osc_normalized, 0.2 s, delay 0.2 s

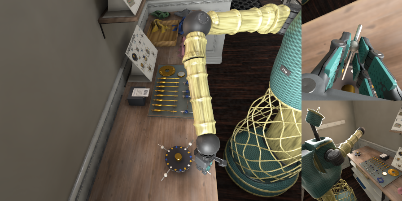R 664 233 85, -2 -1 -100, 84 54 -2, 15. Camera 869 554 966, -4 -68 -73, -97 20 -13

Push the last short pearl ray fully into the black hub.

[0.025, -0.014, -0.105, -0.001, -0.005, 0.018, 1.00]
